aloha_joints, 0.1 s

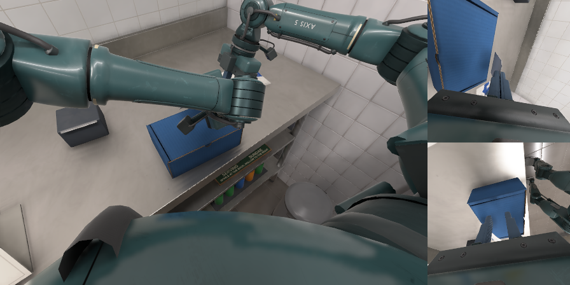R joints 83 54 -83 87 -76 83 -65, 503 -250 151, -4 34 -94, -99 -12 0, 28. L joints 102 -20 -110 84 -127 89 27, 474 -156 186, 81 9 -58, 57 7 82, 0. Torso joints 486. Base. Head -24 51. Camera 99 -31 508, 57 -26 -78, -41 -91 0
[1.777, -0.349, -1.914, 1.462, -2.223, 1.555, 0.465, 0.00, 1.455, 0.936, -1.448, 1.515, -1.328, 1.445, -1.133, 0.26, 0.486, 0.000, 0.000, 0.000, -0.422, 0.893]

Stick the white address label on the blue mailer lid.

[1.755, -0.352, -1.939, 1.451, -2.239, 1.539, 0.476, 0.03, 1.455, 0.935, -1.448, 1.514, -1.328, 1.445, -1.134, 0.26, 0.486, 0.000, 0.000, 0.000, -0.422, 0.893]
